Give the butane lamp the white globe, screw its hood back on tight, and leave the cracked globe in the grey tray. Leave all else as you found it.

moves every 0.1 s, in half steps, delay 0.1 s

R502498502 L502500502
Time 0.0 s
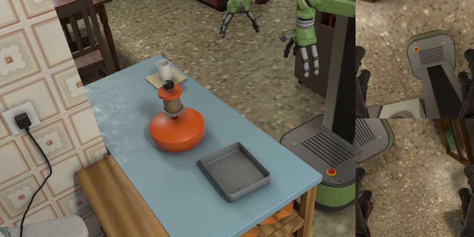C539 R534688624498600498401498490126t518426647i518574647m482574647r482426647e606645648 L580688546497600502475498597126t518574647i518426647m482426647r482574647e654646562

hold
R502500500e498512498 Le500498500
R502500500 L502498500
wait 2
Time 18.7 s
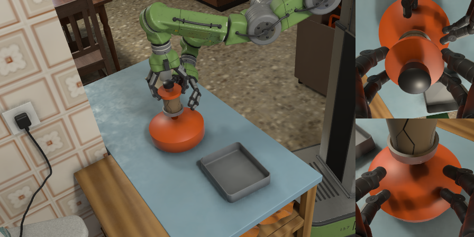C539 R468699519473555421405501532075t518455647i518545647m482545647r482455647e557653593 L464673505500600500597500525066t518541647i518459647m482459647r482541647e540626506

L502500500500508500500t500501500i500499500m500499500r500501500
L502500500500512500500i500499500m500498500r500501500
Rr500499501 L502500500500528500500t500501500i500498500m500498500r500501500
L502500498500548500500t500502500i500497500m500497500r500501500
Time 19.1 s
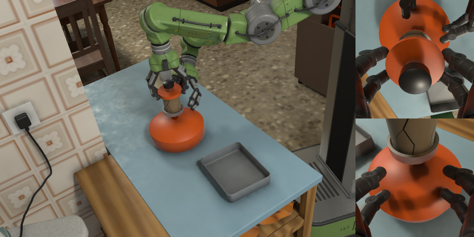C539 R468699519473554421405501532075t518455647i518545647m482545647r482455646e557653593 L463673505500600500599500514069t518543647i518457647m482457647r482543647e539625506

L503502497500578500500t500504500i500496500m500496500r500502500
Rr500499501 L503502497500602500500i500497500m500497500r500502500
Rr500499501 L503500497500614500500r500502500
L503498497500618500500r500501500
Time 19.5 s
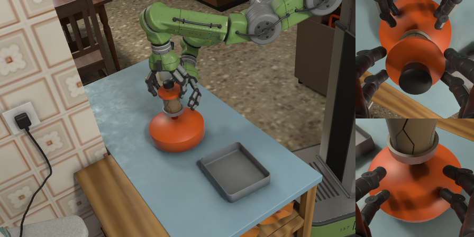C539 R468699519473554421405501532075t518455647i518545647m482545647r482455646e557653593 L463674505500600500587500451076t519547647i518454647m482454647r482546647e540625506

L502498500500618500500t500499500
L502500500500618500500
L504500499500618500500
L503500497500618500500
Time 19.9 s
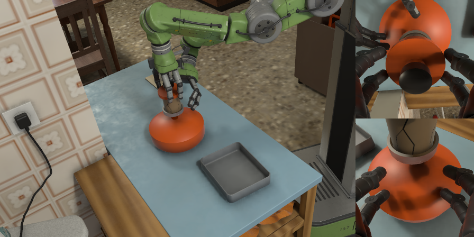C539 R468699519473554421405501532075t518455647i518545647m482545647r482454647e557653593 L464673505499600500521500402076t519546647i518454647m482454647r482546647e540624506

L502500498500618500500
L502498498500616500500
L502498498500616500500
L503500497500618500500
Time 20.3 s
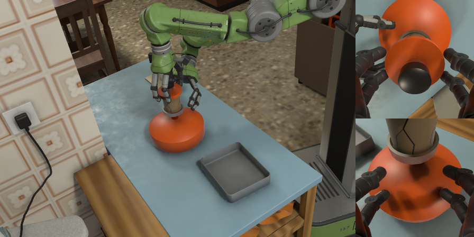C539 R468699519473554421405501532075t518455647i518545647m482545647r482454647e557653593 L463673505500600500442500418076t519546647i518454647m482454647r482546647e540622506

L503500497500618500500
L504500499500618500500
L502498500500618500500
L502498500500618502500
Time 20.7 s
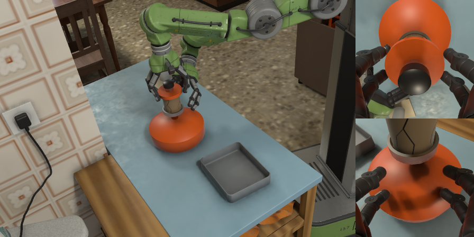C539 R468699519473554421405501532075t518455647i518545647m482545647r482454647e557653593 L464674505500600500401500489076t519546647i518454647m482454647r482546647e540620506

Rr500500501 L502498498500616502500
L502500498500618500500
L502498498500618500500
L502498500500618502500
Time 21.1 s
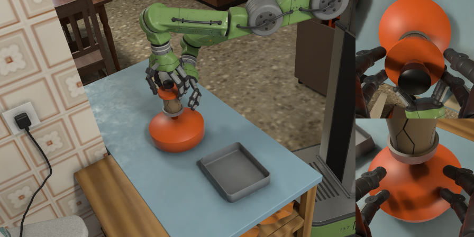C539 R468699519473554421405501532075t518455647i518545647m482545647r482454647e557653593 L464673505500600500425500566076t519546647i518454647m482454647r482546647e540618506

L503500497500618502500
L503500497500618500500
L502500498500616500500
L502498498500608500500
